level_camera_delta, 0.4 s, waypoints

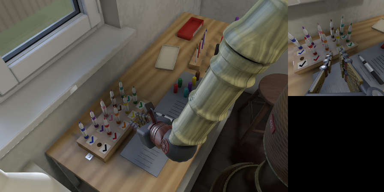R -63 661 456, -43 61 67, 84 -1 54, 19. Camera 755, -4 76 65, 100 6 0

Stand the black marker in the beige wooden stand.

R552513533459494471500
